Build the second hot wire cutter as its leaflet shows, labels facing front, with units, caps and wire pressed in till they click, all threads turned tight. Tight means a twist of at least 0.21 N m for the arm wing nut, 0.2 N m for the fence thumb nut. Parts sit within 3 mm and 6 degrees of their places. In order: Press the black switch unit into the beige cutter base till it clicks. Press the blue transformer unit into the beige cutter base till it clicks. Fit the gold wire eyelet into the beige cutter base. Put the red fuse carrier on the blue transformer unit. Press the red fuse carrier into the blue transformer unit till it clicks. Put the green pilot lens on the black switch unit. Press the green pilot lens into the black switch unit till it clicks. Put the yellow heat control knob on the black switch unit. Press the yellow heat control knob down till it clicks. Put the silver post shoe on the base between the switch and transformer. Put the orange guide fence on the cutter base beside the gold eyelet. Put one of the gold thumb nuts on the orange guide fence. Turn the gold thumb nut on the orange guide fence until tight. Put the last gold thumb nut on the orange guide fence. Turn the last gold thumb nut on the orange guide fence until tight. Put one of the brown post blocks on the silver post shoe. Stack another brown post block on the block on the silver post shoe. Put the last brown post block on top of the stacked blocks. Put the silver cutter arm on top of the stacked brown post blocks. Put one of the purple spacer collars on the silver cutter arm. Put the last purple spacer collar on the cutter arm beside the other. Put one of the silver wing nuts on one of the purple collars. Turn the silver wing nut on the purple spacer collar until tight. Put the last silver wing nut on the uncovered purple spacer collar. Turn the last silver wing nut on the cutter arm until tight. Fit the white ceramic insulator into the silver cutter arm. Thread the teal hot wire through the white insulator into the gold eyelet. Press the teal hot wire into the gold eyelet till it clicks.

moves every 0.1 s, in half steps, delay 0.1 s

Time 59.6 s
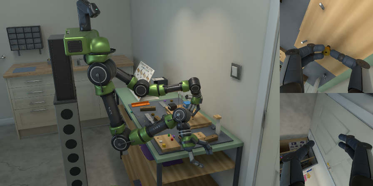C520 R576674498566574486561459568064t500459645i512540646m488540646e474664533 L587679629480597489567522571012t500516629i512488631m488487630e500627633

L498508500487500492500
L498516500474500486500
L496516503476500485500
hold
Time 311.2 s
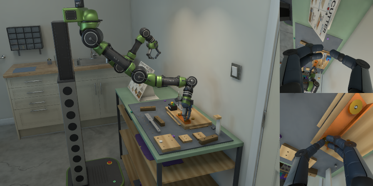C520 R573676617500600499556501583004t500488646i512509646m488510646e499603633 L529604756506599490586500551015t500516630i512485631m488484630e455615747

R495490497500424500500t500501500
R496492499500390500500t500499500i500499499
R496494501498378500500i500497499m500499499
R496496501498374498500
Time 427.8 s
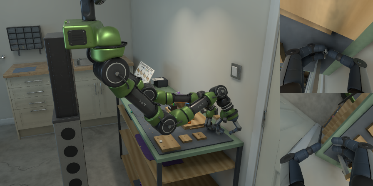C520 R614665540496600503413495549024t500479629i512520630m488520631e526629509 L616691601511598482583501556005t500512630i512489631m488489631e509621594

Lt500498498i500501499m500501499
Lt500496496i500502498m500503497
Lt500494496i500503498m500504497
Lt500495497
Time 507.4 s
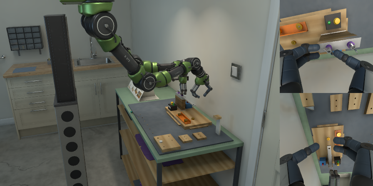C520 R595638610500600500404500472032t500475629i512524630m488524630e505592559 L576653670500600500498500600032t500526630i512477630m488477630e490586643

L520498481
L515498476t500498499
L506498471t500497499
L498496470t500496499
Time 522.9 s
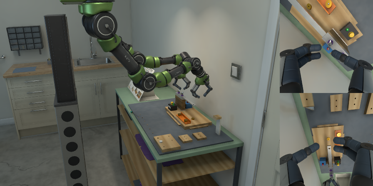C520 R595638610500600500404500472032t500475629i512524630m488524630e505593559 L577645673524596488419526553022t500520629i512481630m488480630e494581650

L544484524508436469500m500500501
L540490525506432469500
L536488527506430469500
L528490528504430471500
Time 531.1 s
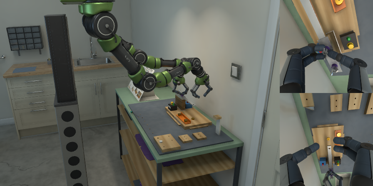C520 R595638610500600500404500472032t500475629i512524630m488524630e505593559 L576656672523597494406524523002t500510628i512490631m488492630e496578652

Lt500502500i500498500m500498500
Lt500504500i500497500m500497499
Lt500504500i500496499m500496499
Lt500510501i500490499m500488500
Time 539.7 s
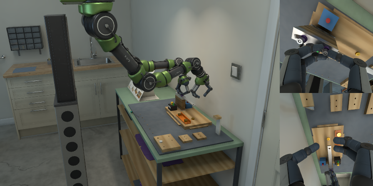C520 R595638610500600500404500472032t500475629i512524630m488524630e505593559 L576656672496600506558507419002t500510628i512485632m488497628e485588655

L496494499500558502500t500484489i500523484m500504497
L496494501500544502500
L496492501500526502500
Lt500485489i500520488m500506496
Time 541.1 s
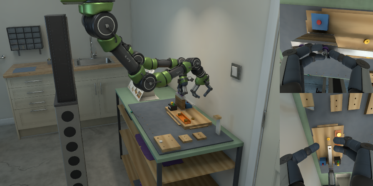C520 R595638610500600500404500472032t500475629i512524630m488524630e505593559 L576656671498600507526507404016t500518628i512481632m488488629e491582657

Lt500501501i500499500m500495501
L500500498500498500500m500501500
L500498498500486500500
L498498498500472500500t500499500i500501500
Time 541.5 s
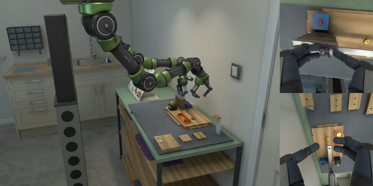C520 R595638610500600500404500472032t500475629i512524630m488524630e505593559 L576656672498600507526507404028t500523630i512478630m488477631e491582657

L496498499500454500500i500501500
L496498499500438500500
L498496498500428500500
L498498498500426500500
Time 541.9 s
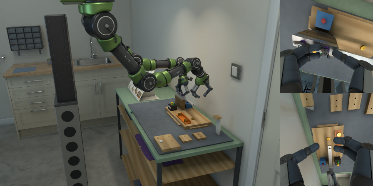C520 R595638610500600500404500472032t500475629i512524630m488524630e505593559 L576656672496600506548507413027t500522630i512479630m488479630e487586656

L500498498500438498500
L500496498502452498500
L498488498502472498500
L498478498502486500500
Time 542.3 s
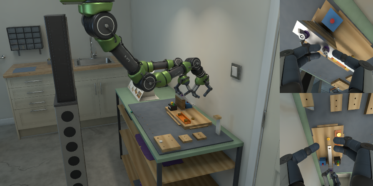C520 R595638610500600500404500472032t500475629i512524630m488524630e505593559 L576656672494600504578507438026t500522630i512479630m488479630e483591654

L496470499
L498468498
L498476498
hold
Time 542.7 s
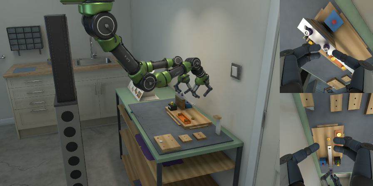C520 R595638610500600500404500472032t500475629i512524630m488524630e505593559 L576652672494600504582507443026t500522630i512479630m488479630e481592653

hold
hold
L498498500500488500500
L498500500500474500500t500496498i500502499m500502499
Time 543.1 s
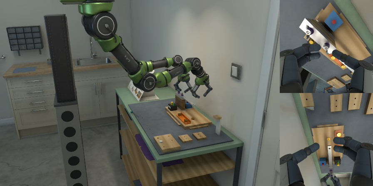C520 R595638610500600500404500472032t500475629i512524630m488524630e505593559 L576650672494600504582507443026t500522630i512479630m488479630e482592653

L498500500500454500500t500498500i500502500m500502500
L498504500500444500500t500496498i500503499m500503499
L498514498500454498500t500500501i500501501m500501501
L498524498
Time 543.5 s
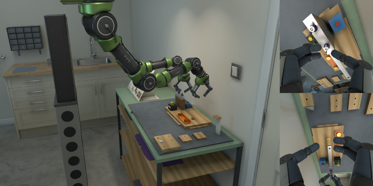C520 R595638610500600500404500472032t500475629i512524630m488524630e505593559 L576651672493600502594507466021t500519629i512481630m488481630e480593652

L498526498t500501501
L498522498500498500500t500496500i500504500m500504500
L498512498t500495500i500505500m500505500
Lt500495500i500505500m500505500
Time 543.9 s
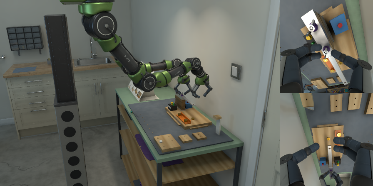C520 R595638610500600500404500472032t500475629i512524630m488524630e505593559 L576655672493600502596507473019t500518629i512482631m488482631e479594651

Lt500495500i500505500m500505500
Lt500495500i500505500m500505500
Lt500495500i500505500m500505500
Lt500499500i500505500m500505500
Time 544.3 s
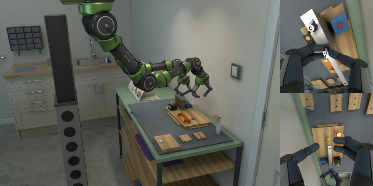C520 R595638610500600500404500472032t500475629i512524630m488524630e505593559 L576656672493600502596507473007t500513630i512488631m488488631e479594651

Lt500501500i500505500m500505500
Lt500496497i500503498m500503498
Lt500487492i500507495m500507495
Lt500481486i500512492m500512492
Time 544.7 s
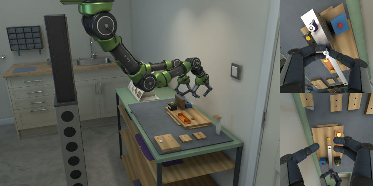C520 R595638610500600500404500472032t500475629i512524630m488524630e505593559 L575656672493600502596507473004t500513630i512491631m488491631e479594651

Lt500480485i500513491m500513491
L498496498500502500500t500482486i500514491m500514491
L496496499500510500500t500482487
L496496499500522500500
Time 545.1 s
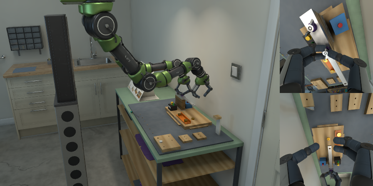C520 R595638610500600500404500472032t500475629i512524630m488524630e505593559 L576656672493600502596507472002t500510628i512491630m488491630e479594651

L496496499500538500500
L496496499500550500500
L496496499500558500500
L498496498500560500500i500516490m500511493
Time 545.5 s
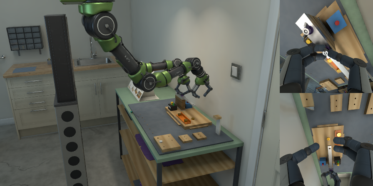C520 R595638610500600500404500472032t500475629i512524630m488524630e505593559 L576656672494600503587507451002t500510628i512489630m488493629e480593652

L498496498500562500500
L498496498500560500500
L498496498500552500500i500520488m500508494
L498496498498540500500
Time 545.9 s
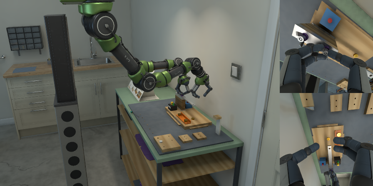C520 R595638610500600500404500472032t500475629i512524630m488524630e505593559 L576656672496600506565507424002t500510628i512486632m488496629e484589654

L498496498498526500500i500522486m500506495
hold
Lt500484489i500523485m500505497
hold
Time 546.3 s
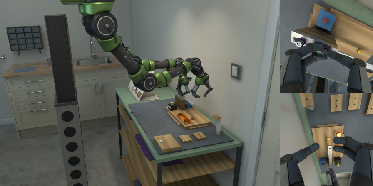C520 R595638610500600500404500472032t500475629i512524630m488524630e505593559 L576656672497600505554506416001t500509628i512485633m488496628e486587656

Li500523484
Lt500488492i500518489m500504498
Lt500496498i500507497m500501499
Lt500501500i500499500m500499500
Lt500502500i500498500m500497500
Lt500503500i500498500m500496500
L498496500t500504499i500497499m500495499
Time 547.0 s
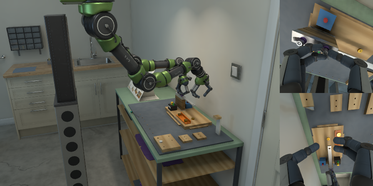C520 R595638610500600500404500472032t500475629i512524630m488524630e505593559 L576656672497600505553506416006t500512628i512483634m488495629e486587656

Lt500511500i500493498m500484501
Lt500510501i500494497m500482501
Lt500506501i500498498m500485502
Lt500502501m500495501
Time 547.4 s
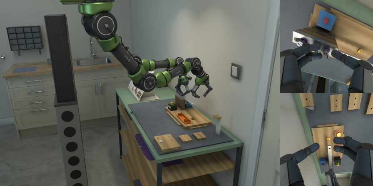C520 R595638610500600500404500472032t500475629i512524630m488524630e505593559 L576656672497600505553506415025t500521629i512477631m488480629e486587656

L496498499500498500500
L498498498500488500500m500502501
L498498498502472500500i500501500
L498498498502452500500
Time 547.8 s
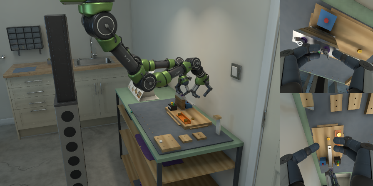C520 R595638610500600500404500472032t500475629i512524630m488524630e505593559 L576656672496600505556506418027t500522629i512478631m488478630e486587656

L498498498500436500500
L498498498500426500500
L498498498500426500500
L500498498500436500500
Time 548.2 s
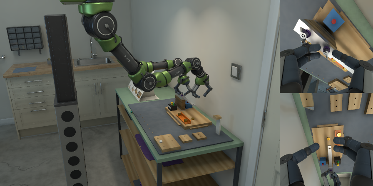C520 R595638610500600500404500472032t500475629i512524630m488524630e505593559 L576656672494600504583507444026t500522629i512479631m488479631e482591653

L500496498500450498500
L498488498502470500500
L498478498502486500500
L498468498
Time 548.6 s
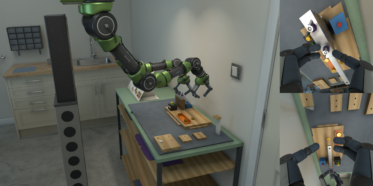C520 R595638610500600500404500472032t500475629i512524630m488524630e505593559 L576655672493600502595507470026t500522629i512479631m488479631e479593651

L498468498
L498476498
hold
hold
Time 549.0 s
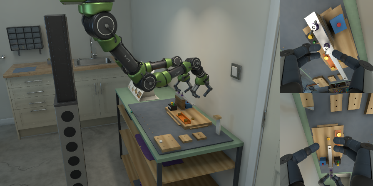C520 R595638610500600500404500472032t500475629i512524630m488524630e505593559 L576650672493600502595507470026t500522629i512479631m488479631e479594651

hold
hold
R482508486500504500500t500501500i500499500 L498494500
R462518471500508500500t500503499i500498500m500498500 L498490500
R434534451500514500500t500501500i500499500m500499500 L498488498
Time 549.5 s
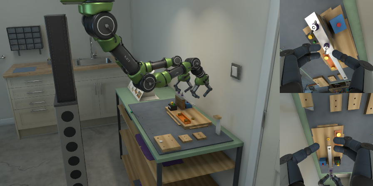C520 R594638609500600500404500473032t500475629i512524630m488524630e504593559 L576650672493600502595507470026t500522629i512479631m488479631e479594651

R416542437500518500500t500503499i500498500m500498500
R405550427500520500500t500501500i500499500m500499500
R402552425500522500500t500503499i500498499m500498499
R402554425500522500500t500501500i500499500m500499500
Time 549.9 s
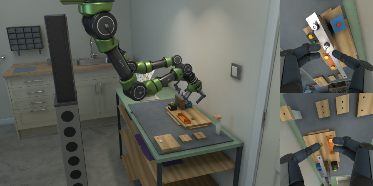C520 R580646598500600500401500484028t500478629i512522630m488522630e492602551 L576649672493600502595507470026t500522629i512479631m488479631e479594651

R402554425500522500500t500500501
R402554425498520500500t500499501m500500501
R400552425498520500500
R400552425498522502500
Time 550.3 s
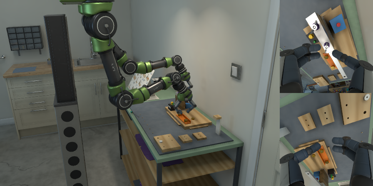C520 R563656585500600500400500496027t500478629i512521630m488522630e474609540 L576649672493600502595507470026t500522629i512479631m488479631e479593651

R400554425500522502500
R402554425500522500500
R402554425500522500500
R402552425500522500500
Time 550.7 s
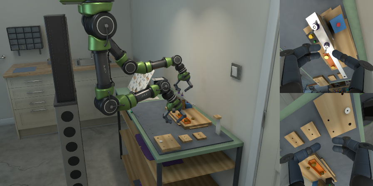C520 R546665572500600500400500510027t500478629i512521630m488522631e457611529 L576649672493600502595507470026t500522629i512479631m488479631e479593651

R403552429500520500500
R417544439500516500500
R435534453498514500500
R464518471
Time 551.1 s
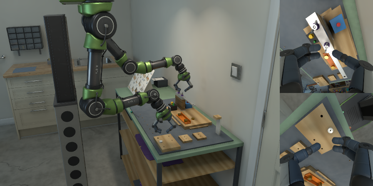C520 R530673561500600501402500521027t500478629i512521630m488522631e441609519 L576649672493600502595507470026t500522629i512479631m488479631e480593651

R482510488
R495502497
hold
hold
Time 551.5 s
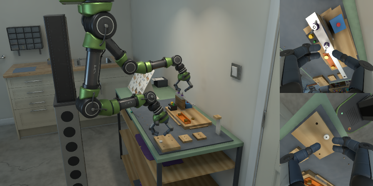C520 R527675558500600500403500524027t500478629i512521630m488522631e437608517 L576649672493600502595507470026t500522629i512479631m488479631e480593651

hold
hold
hold
R498502500
hold
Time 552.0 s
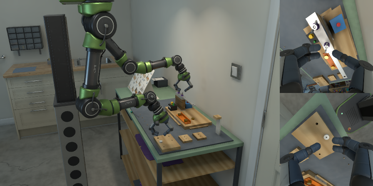C520 R527675558500600500403500524027t500478629i512521630m488522631e437608517 L576649672493600502595507470026t500522629i512479631m488479631e480593651

hold
hold
R498516498
R497536496
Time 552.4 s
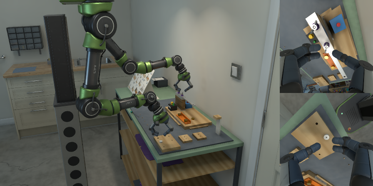C520 R527676558500600500403500524027t500478629i512521630m488522631e438608517 L576649672493600502595507470026t500522629i512479631m488479631e480593651

R497546496
R498544498502500500500
R498538500
R498532500
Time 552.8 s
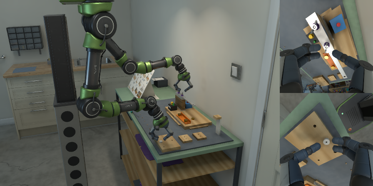C520 R527683558500600500403500524027t500478629i512521630m488522631e438609517 L576649672493600502595507470026t500522629i512479631m488479631e480593651

R498520500
R498510498
hold
hold
Rt500499501
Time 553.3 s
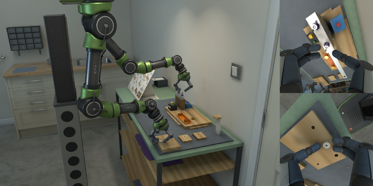C520 R527687558500600500403500524026t500478629i512521630m488522631e439609518 L576649672493600502595507470026t500522629i512479631m488479631e480593651

Rt500504501i500495500m500495500
hold
Rm500495500
Rt500505500i500495500m500495500
Rt500505500i500495500m500495500
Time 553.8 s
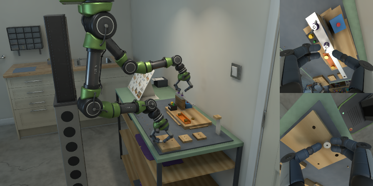C520 R528686558501600500403501524019t500481629i512517630m488517631e439609518 L576649672493600502595507470026t500522629i512479631m488479631e480593651

Rt500505500m500495500
Rt500505500i500495500m500495500
Rt500505500i500495500m500495500
Rt500500501m500499499
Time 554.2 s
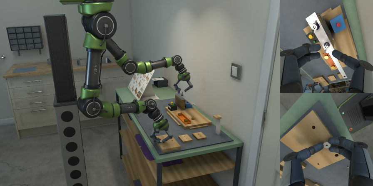C520 R528686558501600500403500524010t500485629i512512630m488512631e439609518 L576649672493600502595507470026t500522629i512479631m488479631e480593651

Rt500501500i500500499m500499499
Rt500502499i500499499m500497498
Rt500504498i500498499
Ri500498499
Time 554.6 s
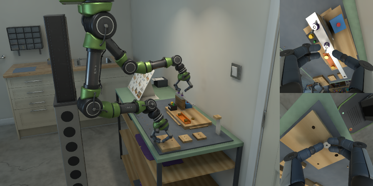C520 R527686558500600500403500524009t500485629i512511630m488512631e439609518 L576649672493600502595507470026t500522629i512479631m488479631e480593651

hold
hold
R498494500
R498486500
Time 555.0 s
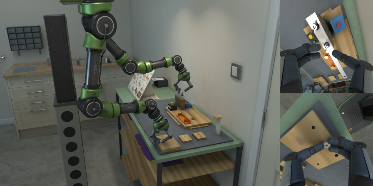C520 R527687558500600500403500524008t500486629i512511630m488511631e439609518 L576649672493600502595507470026t500522629i512479631m488479631e480593651

R498480500
R498474500
R500470500
R505462509
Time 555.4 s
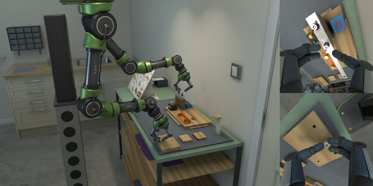C520 R527682558500600500403500524008t500486629i512511630m488512631e438609517 L576649672493600502595507470026t500522629i512479631m488479631e480593651

R529460536500496500500
R554458567500494500500
R576458590500490500500
R581458598500490500500
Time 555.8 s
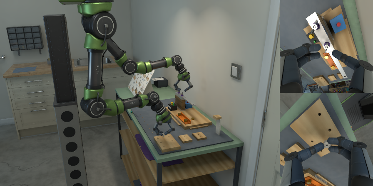C520 R533677565500600500402500522008t500486629i512511630m488512631e443610520 L576649672493600502595507470026t500522629i512479631m488479631e480593651

R581458600500490500500
R581458600500490500500
R581456600500490500500
R581456598500490500500
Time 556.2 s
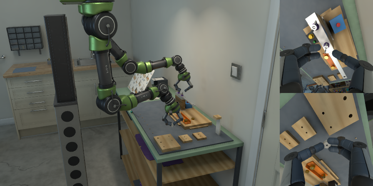C520 R548670583500600500401500515008t500486629i512511630m488512631e459611531 L576649672493600502595507470026t500522629i512479631m488479631e480593651

R579458598500490500500
R581458598502490500500
R581458598502490500500
R581456598502490500500
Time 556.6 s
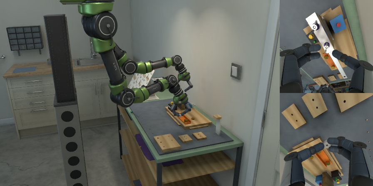C520 R562663600500600500400500510008t500486629i512511630m488512631e476608545 L576649672493600502595507470026t500522629i512479631m488479631e479593651

R581456598500490500500
R581456598502490498500
R581456598502490498500
R576460594502490498500
